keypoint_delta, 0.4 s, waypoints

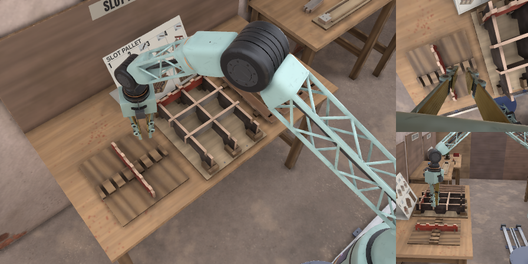R -201 1188 810, 0 100 1, 98 0 21, 24. Base. Camera 2171, 0 83 56, 100 -1 0

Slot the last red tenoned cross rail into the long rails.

R469532422506500486497500511 B500500500
